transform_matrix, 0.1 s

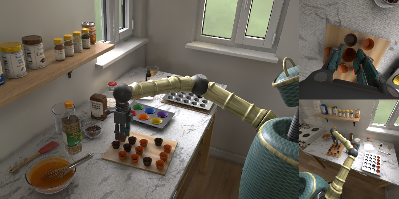R 746 240 98, 1 1 -100, 24 -97 0, 37. Base. Camera 18 1096 913, 49 -73 -48, -82 -58 4
matrix: 0.970 0.242 0.013 0.746 0.242 -0.970 0.008 0.240 0.014 -0.005 -1.000 0.098; gripper: 0.037
base: 0.000 0.000 0.000

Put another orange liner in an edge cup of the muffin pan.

matrix: 0.976 0.220 0.003 0.735 0.220 -0.976 0.004 0.174 0.004 -0.004 -1.000 0.097; gripper: 0.036
